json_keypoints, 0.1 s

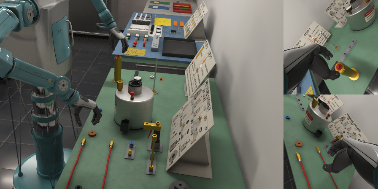R 332 -346 180, 0 0 -100, 87 50 0, 40, tips 15 19 124, 24 74 125, 6 74 125. L 332 428 217, 0 0 -100, -94 34 0, 56, tips 15 -12 124, 24 -84 126, 7 -84 125. Base. Camera 607 -1321 868, -5 88 -48, 99 10 6
{"right": {"points": [331.6, -345.3, 299.6, 305.8, -360.7, 179.6, 358.2, -330.7, 179.7], "thumb": [14.8, 18.8, 123.8], "index": [23.6, 74.2, 125.0], "middle": [6.2, 74.2, 125.2]}, "left": {"points": [331.4, 427.8, 337.2, 296.1, 440.9, 217.1, 367.8, 414.9, 217.4], "thumb": [15.3, -12.5, 124.1], "index": [23.5, -83.9, 125.7], "middle": [6.6, -83.5, 125.3]}, "base": [0.0, 0.0, 0.000]}

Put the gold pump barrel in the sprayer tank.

{"right": {"points": [331.5, -345.4, 299.6, 305.7, -360.7, 179.6, 358.2, -330.7, 179.7], "thumb": [14.6, 18.1, 123.8]}, "left": {"points": [331.4, 427.7, 319.2, 293.6, 441.8, 199.1, 370.4, 414.0, 199.4], "thumb": [15.3, -8.2, 124.6], "index": [23.5, -85.3, 125.6], "middle": [6.1, -85.6, 125.8]}}
